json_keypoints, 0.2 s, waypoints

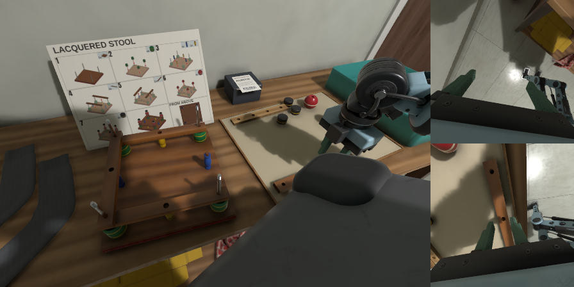R 255 -481 77, 1 0 -100, -96 27 -1, 35. L 303 548 156, 0 0 -100, 0 -100 0, 110. Base. Head -39 47. Camera 190 -50 467, 53 -43 -73, -63 -78 0
{"right": {"points": [254.0, -480.6, 197.1, 281.1, -488.1, 77.3, 228.6, -473.2, 76.9]}, "left": {"points": [303.0, 547.6, 276.1, 303.2, 482.6, 156.1, 303.0, 612.6, 156.1]}, "base": [0.0, 0.0, 0.000], "head": [-0.679, 0.819]}

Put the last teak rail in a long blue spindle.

{"right": {"points": [254.0, -480.6, 170.2, 280.9, -488.0, 50.3, 228.4, -473.1, 50.1]}, "left": {"points": [303.1, 547.7, 276.0, 303.2, 482.7, 156.0, 303.1, 612.7, 156.0]}, "base": [-0.1, -0.1, 0.000], "head": [-0.678, 0.819]}
